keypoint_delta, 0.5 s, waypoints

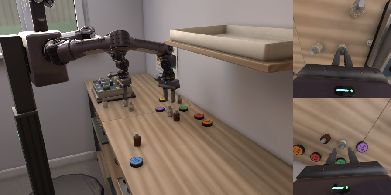R 100 490 1318, 0 100 -1, -75 1 66, 36. L -165 520 1512, 0 100 0, -33 0 94, 13. Base. Camera 587, -2 33 94, 100 6 0

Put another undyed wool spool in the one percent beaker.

R500500500 L498480504504500489496500512 B500500500
